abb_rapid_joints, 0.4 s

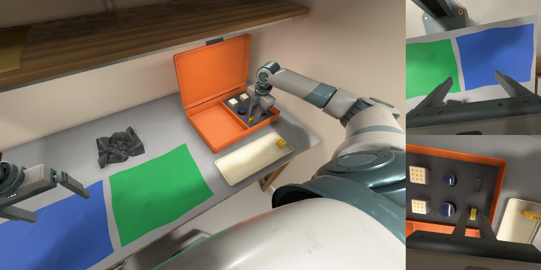R joints 32 65 -36 95 69 -89 -75, 529 -541 844, 1 0 -100, -100 -7 -1, 27. L joints 73 58 -79 134 81 -94 75, 439 268 959, 0 0 -100, 0 100 0, 128. Torso joints 756. Base. Head -28 52. Camera 121 -36 1474, 54 -29 -79, -47 -88 0
T_ROB_R: MoveAbsJ [31.5,65.4,-36.1,95.0,69.0,-89.2,-75.5], vmax, fine, tool0;
T_ROB_R: g_MoveTo 27.2;
T_ROB_L: MoveAbsJ [72.6,57.8,-78.5,133.7,81.0,-93.9,74.7], vmax, fine, tool0;
T_ROB_L: g_MoveTo 128.0;
Set_torso [755.9];
Set_base [0.0,0.0,0.0];
Set_head [-27.9,52.1];

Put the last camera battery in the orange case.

T_ROB_R: MoveAbsJ [33.0,67.0,-34.7,97.1,70.9,-92.2,-71.1], vmax, fine, tool0;
